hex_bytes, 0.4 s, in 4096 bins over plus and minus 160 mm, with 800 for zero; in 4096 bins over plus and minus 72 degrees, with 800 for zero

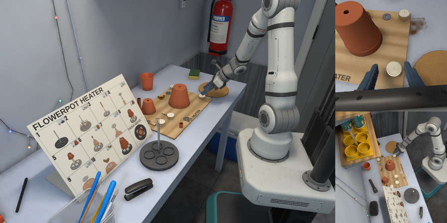R 200 632 1108, -63 74 23, 33 -1 94, 52. Camera 1500, 0 57 82, 100 0 0

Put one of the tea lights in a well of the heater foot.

77D84890581582C7D085E
